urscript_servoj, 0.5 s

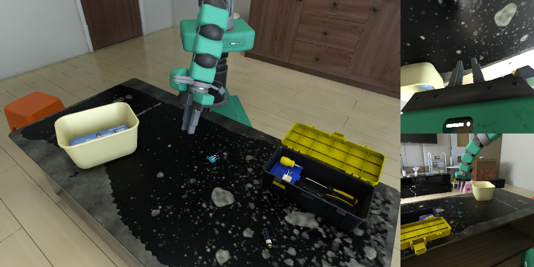R joints 12 22 1 14 -19 13 57, 761 -221 170, 30 -27 -92, 82 56 10, 20. Torso joints 85. Camera 1364 -266 635, -77 11 -63, 13 99 1
servoj([0.2047, 0.3791, 0.0127, 0.2523, -0.3387, 0.2183, 0.9955])
rq_move(209)
set_torso([0.085])

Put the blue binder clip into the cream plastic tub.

servoj([0.1045, 0.4507, 0.0440, 0.1691, -0.1519, 0.3437, 1.0288])
rq_move(141)
